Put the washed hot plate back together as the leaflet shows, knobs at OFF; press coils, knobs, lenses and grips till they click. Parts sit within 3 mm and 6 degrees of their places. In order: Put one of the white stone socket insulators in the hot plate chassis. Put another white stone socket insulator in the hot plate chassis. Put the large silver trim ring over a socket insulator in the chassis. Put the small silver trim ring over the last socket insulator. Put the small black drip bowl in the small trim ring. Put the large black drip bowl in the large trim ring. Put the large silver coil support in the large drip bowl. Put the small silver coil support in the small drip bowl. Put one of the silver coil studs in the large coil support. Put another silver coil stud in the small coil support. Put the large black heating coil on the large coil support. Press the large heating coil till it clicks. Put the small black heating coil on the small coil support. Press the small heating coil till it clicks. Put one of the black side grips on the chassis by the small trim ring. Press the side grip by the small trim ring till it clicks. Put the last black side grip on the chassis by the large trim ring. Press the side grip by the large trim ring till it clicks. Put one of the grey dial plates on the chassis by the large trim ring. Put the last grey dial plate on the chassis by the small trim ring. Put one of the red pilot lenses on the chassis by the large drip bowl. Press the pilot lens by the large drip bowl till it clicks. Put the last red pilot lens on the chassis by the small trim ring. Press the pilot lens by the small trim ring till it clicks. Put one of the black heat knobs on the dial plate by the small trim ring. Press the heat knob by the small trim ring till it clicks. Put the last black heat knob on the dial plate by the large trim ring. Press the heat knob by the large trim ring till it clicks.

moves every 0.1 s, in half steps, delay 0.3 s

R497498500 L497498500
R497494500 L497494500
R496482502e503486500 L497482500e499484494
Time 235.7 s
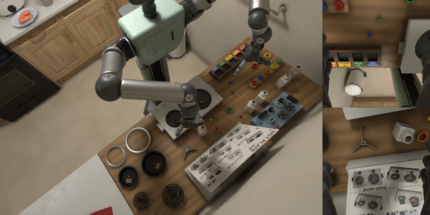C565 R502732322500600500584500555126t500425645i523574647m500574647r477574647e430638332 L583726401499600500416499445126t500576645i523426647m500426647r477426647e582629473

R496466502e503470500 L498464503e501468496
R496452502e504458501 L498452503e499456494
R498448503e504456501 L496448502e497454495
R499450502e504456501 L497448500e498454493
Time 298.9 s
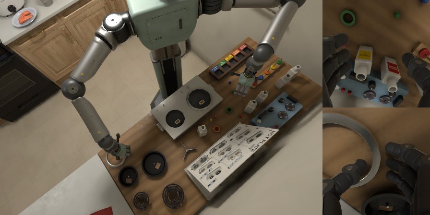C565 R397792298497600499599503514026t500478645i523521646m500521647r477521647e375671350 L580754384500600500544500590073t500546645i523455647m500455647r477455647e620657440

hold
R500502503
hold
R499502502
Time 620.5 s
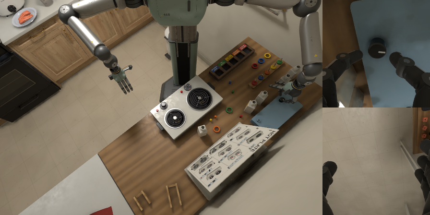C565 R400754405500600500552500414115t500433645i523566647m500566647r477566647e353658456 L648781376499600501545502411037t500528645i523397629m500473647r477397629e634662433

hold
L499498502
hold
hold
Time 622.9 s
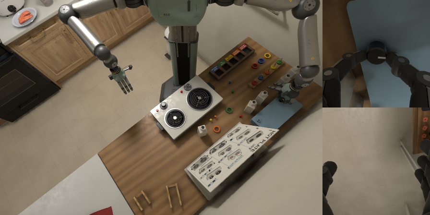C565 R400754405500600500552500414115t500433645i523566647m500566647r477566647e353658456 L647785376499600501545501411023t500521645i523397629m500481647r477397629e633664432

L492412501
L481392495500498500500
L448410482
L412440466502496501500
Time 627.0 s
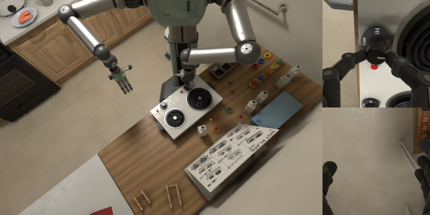C565 R399754405500600500552500414115t500433645i523566647m500566647r477566647e353658456 L502770408496600499562502422023t500521645i523397629m500480647r477397629e566669381

hold
L502498501502500501500
hold
hold
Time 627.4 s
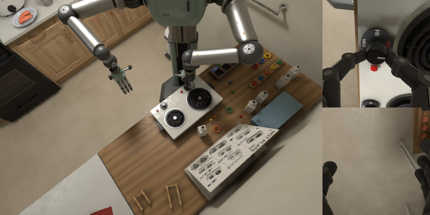C565 R399754405500600500552500414115t500433645i523566647m500566647r477566647e353658456 L503771408494600501562504422023t500521645i523397629m500480647r477397629e569670381

hold
hold
L505500504
hold
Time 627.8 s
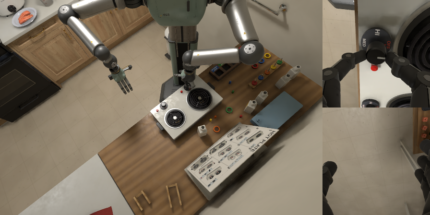C565 R399755405500600500552500414115t500433645i523566647m500566647r477566647e353658456 L503771407494600502562505422023t500521645i523397629m500480647r477397629e570670381

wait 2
L500506503
L500512503
L500516503
L502518501
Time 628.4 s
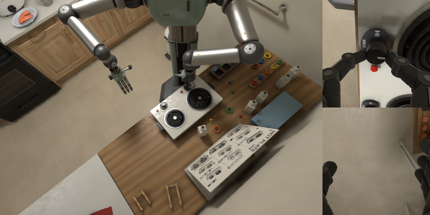C565 R399755405500600500552500414115t500433645i523566647m500566647r477566647e353658456 L503772408494600502562505422023t500521645i523397629m500480647r477397629e570671382

L502512501
hold
hold
Lt500506500m500492500
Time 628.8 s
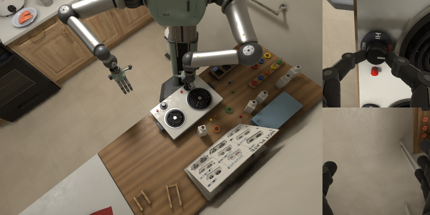C565 R399755405500600500552500414115t500433645i523566647m500566647r477566647e353658456 L503775408494600502562505422023t500521645i523397629m500480647r477397629e570673382

Lt500511500m500491500
Lt500514499m500491499
Lt500507500m500494500
Lt500499500m500499500
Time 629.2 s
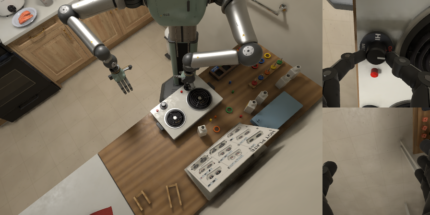C565 R399755405500600500552500414115t500433645i523566647m500566647r477566647e353658456 L503775408494600502562505422031t500525645i523397629m500476647r477397629e570673382

Lt500495501
hold
Lt500497500
Lt500498500
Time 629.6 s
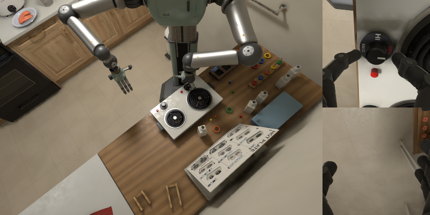C565 R399755405500600500552500414115t500433645i523566647m500566647r477566647e353658456 L503775408494600502562505422041t500530645i523397629m500471647r477397629e570673382

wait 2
L502486501
L502474501
L502472504499500494500
L502478507499500489500
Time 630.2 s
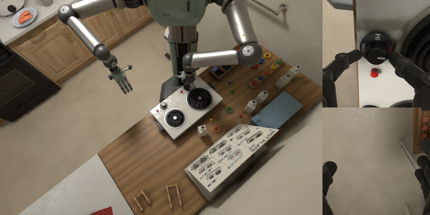C565 R399755405500600500552500414115t500433645i523566647m500566647r477566647e353658456 L503775408494600502562505422037t500527645i523397629m500472647r477397629e570673382

L501488506499500492500
hold
hold
hold
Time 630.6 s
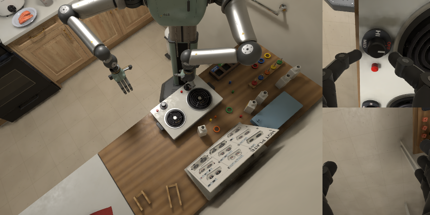C565 R399754405500600500552500414115t500433645i523566647m500566647r477566647e353658456 L503770408498600501562502422037t500527645i523397629m500472647r477397629e565669381

Lt500490500m500509499
Lt500480498m500516499
Lm500516499
Lm500516498
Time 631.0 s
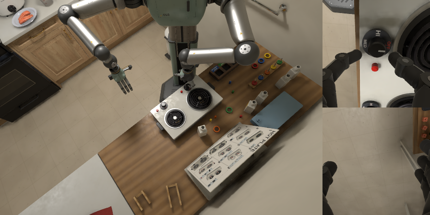C565 R399755405500600500552500414115t500433645i523566647m500566647r477566647e353658456 L503770408499600501562502422037t500527645i523397629m500472647r477397629e565669380

Lm500511498
Lt500497500
hold
hold
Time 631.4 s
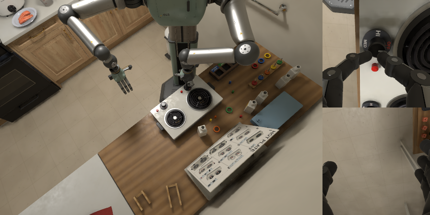C565 R399755405500600500552500414115t500433645i523566647m500566647r477566647e353658456 L503770408499600501562502422003t500509643i523397629m500489646r477397629e565669380

hold
L502508501
L502518501
L503520502
L502520504
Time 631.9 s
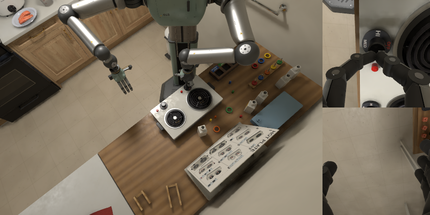C565 R399755405500600500552500414115t500433645i523566647m500566647r477566647e353658456 L503770408499600501562502422000t500508644i523397629m500493646r477397629e565669380

L502528504t500498500m500505498
L502534504t500497500m500508497
L502534504t500496500m500510496
Lt500496501m500513496
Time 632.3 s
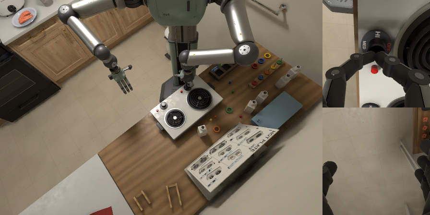C565 R399754406500600500552500414115t500433645i523566647m500566647r477566647e353657456 L503772408499600501562501422000t500507643i523397629m500493645r477397629e565671381

Lt500496502m500515496
hold
R501500498 L501500498500500500500
hold
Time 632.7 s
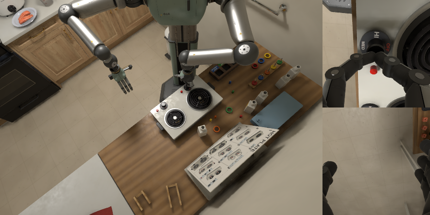C565 R400755406500600500552500414115t500433645i523566647m500566647r477566647e353658455 L503773408499600500562500422000t500506643i523397629m500493645r477397629e564671381

Lm500502498
hold
R503496505
Lt500496500
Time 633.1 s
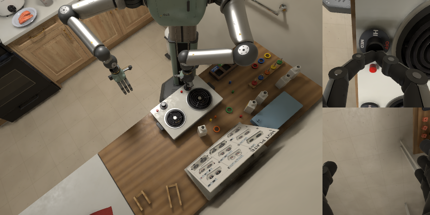C565 R399755405500600500552500414115t500433645i523566647m500566647r477566647e353658455 L503772407500600500562500421000t500506645i523397629m500493647r477397629e564671381

L502502504
L502500504t500496501
L502500504
L502498504
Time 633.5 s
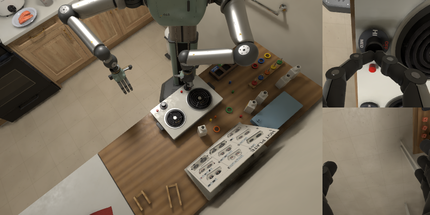C565 R399755405500600500552500414115t500433645i523566647m500566647r477566647e353658456 L503772407500600500562500421000t500505646i523397629m500491646r477397629e564671381

L503498502
L503498505502500501500t500497500
L503496510505500504500
L503496510506502505500
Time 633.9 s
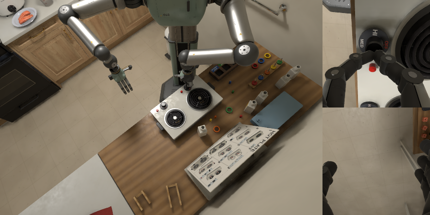C565 R399755405500600500552500414115t500433645i523566647m500566647r477566647e353658456 L503771407500600500562500421000t500504647i523397629m500490647r477397629e565670381

hold
hold
hold
hold
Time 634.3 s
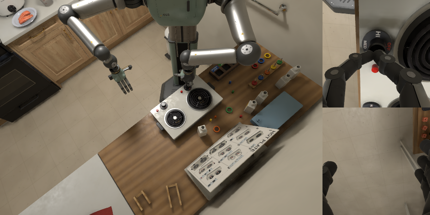C565 R399755405500600500552500414115t500433645i523566647m500566647r477566647e353658456 L503771408498600503561504421000t500504648i523397629m500490647r477397629e567671381

hold
Lt500514497m500487500
hold
Lt500516498m500486500
Lt500517499
hold
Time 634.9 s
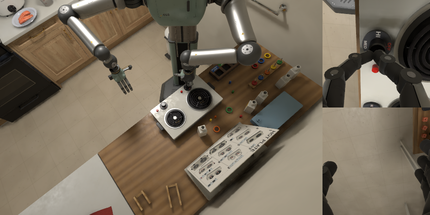C565 R399755405500600500552500414115t500433645i523566647m500566647r477566647e353658456 L503771408498600503561504421006t500508646i523397629m500485647r477397629e567671381

hold
hold
hold
hold
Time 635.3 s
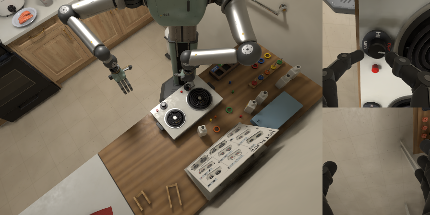C565 R399755405500600500552500414115t500433645i523566647m500566647r477566647e353658456 L503771408498600503561504421033t500525645i523397629m500475647r477397629e567671381

L500510503497498500500
L500520503
L500524503498500499500
L502520501
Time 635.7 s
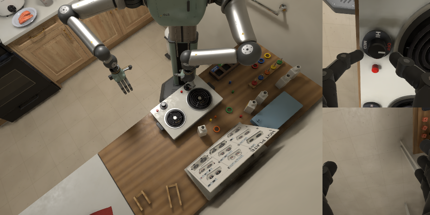C565 R399755405500600500552500414115t500433645i523566647m500566647r477566647e353658456 L503772408498600503562504421036t500528645i523397629m500474647r477397629e567671381

L503512502
L503504502
hold
hold
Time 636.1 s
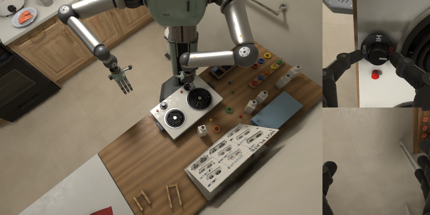C565 R399755405500600500552500414115t500433645i523566647m500566647r477566647e353658456 L503776408498600502562503421036t500528645i523397629m500474647r477397629e566674381

hold
hold
L503498500
L501498498
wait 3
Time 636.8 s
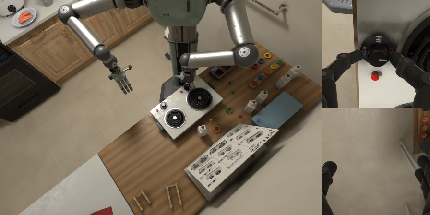C565 R399755405500600500552500414115t500433645i523566647m500566647r477566647e353658456 L503776408498600502562503421036t500528645i523397629m500474647r477397629e566674381

Lt500493500m500509500
hold
Lm500508500
Lt500496500m500505500
Lt500494500m500508499
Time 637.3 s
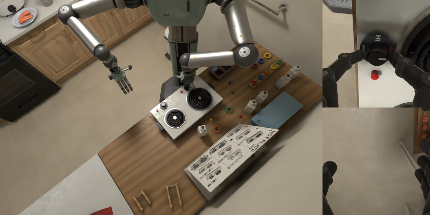C565 R399755405500600500552500414115t500433645i523566647m500566647r477566647e353658456 L503776408498600502562503421027t500524645i523397629m500480647r477397629e566674381

Lt500492499m500511497
Lt500490498m500513496
Lt500489497m500514495
Lt500488496
Lt500488495
hold
hold
L502496504
L502494504
L502494504
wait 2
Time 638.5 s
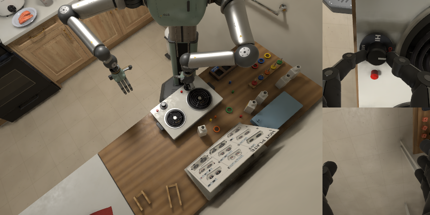C565 R399755405500600500552500414115t500433645i523566647m500566647r477566647e353658456 L503776408498600502562503421023t500522645i523397629m500481648r477397629e566674381

Lt500511500m500492500
Lt500515499m500491500
Lt500515499m500491500
Lt500507500m500495500
Lt500497500m500500499
Lt500493500
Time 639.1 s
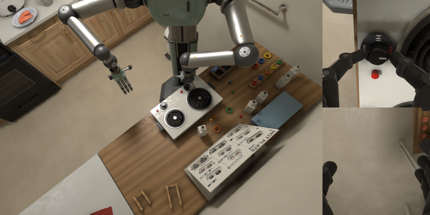C565 R399755405500600500552500414115t500433645i523566647m500566647r477566647e353658456 L503775408498600502562503421042t500533645i523397629m500474648r477397629e566674381

hold
hold
Lt500497500
hold
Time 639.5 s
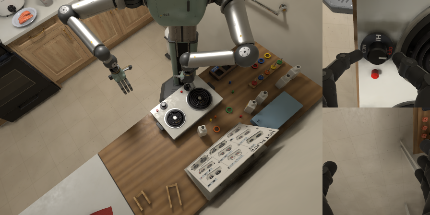C565 R399755405500600500552500414115t500433645i523566647m500566647r477566647e353658456 L503775408498600502562503421039t500531645i523397629m500474647r477397629e566674381

hold
L504462501500498500500t500504500m500496500e501470496
L512430497500494500500t500508500m500493500e505426491
L551432484500482500500t500511500m500490500e553420501
L592454471500470500500t500512500m500489500e605446522
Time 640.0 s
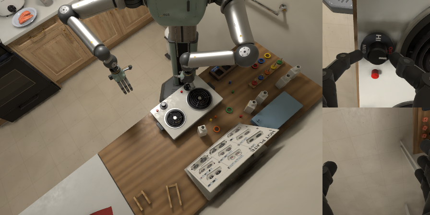C565 R399755405500600500552500414115t500433645i523566647m500566647r477566647e353658456 L503773408498600502562503422038t500528645i523397629m500473647r477397629e566672381

L615466463500464500500t500512500m500488500e632466540
L619472462500464500500t500512500m500488500e630474551
L618474460501464498500t500512500m500488500e623476564
L615472461500464497500t500513500m500488500e616476573
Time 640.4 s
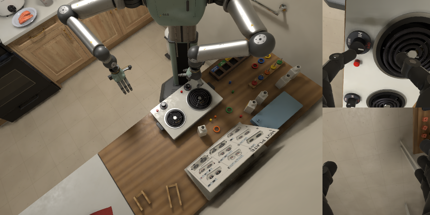C565 R399755405500600500552500414115t500433645i523566647m500566647r477566647e353657456 L515762403498600501574502432059t500539645i523397629m500462647r477397629e577660382

L614472462500464497500t500513500m500488500e607482581
L611472463498466499500t500513500m500489499e593488586
L615472461498464499500t500513500m500489499e585488590
L608478466501466498500t500513500m500489500
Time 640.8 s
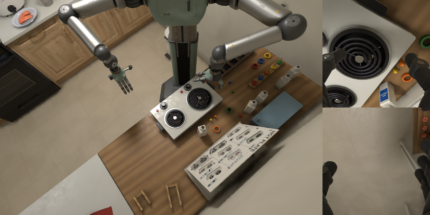C565 R400755405500600500552500414115t500433645i523566647m500566647r477566647e353657456 L541756394498600501589502455087t500553645i523397629m500448647r477397629e606654396

L585500473501472498500m500488500
L552520482498482499500t500508500m500491500
L525518491498492499500t500506500
hold
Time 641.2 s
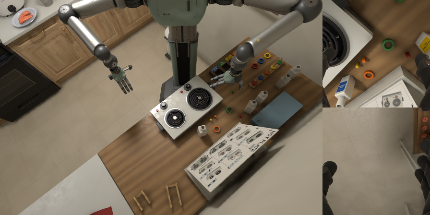C565 R400755405500600500552500414115t500433645i523566647m500566647r477566647e353658456 L566752385498600501598502481121t500569645i523397629m500431647r477397629e626653418

hold
L498498503498500499500t500501500
hold
hold
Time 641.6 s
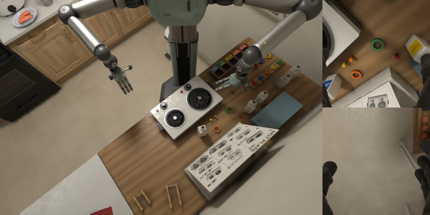C565 R400755405500600500552500414115t500433645i523566647m500566647r477566647e353658456 L569755384499600501599501485126t500575645i523397629m500426647r477397629e627654420

L500500503
hold
L498500503
hold
hold
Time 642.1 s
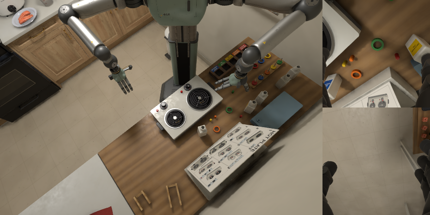C565 R400755405500600500552500414115t500433645i523566647m500566647r477566647e353658456 L569755384499600500599501485126t500576645i523397629m500426647r477397629e627654420

hold
hold
hold
hold
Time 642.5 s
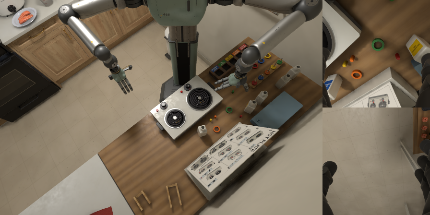C565 R400755405500600500552500414115t500433645i523566647m500566647r477566647e353658456 L568755384499600500599501485126t500576645i523397629m500426647r477397629e627654420

hold
hold
hold
hold
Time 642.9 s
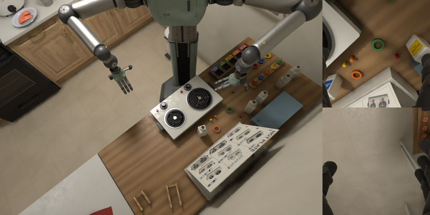C565 R400755405500600500552500414115t500433645i523566647m500566647r477566647e353658456 L568755384499600500599501485126t500576645i523397629m500426647r477397629e627654420

hold
hold
hold
hold
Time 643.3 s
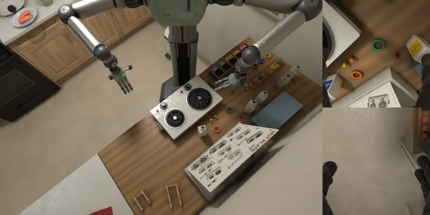C565 R400755405500600500552500414115t500433645i523566647m500566647r477566647e353658456 L568755384499600500599501485126t500576645i523397629m500426647r477397629e627654420

done
